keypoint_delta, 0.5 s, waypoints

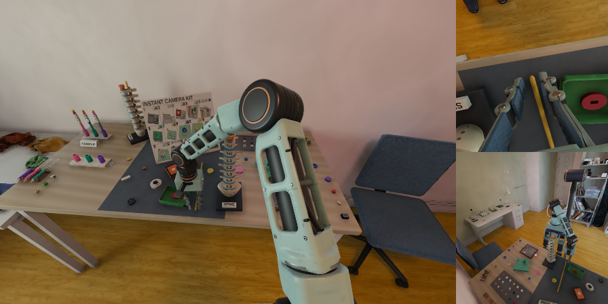R -143 658 452, 0 100 -1, -100 0 -2, 26. Base. Camera 702, 0 63 77, 100 0 0

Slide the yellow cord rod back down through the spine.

R501526500499499500499499500
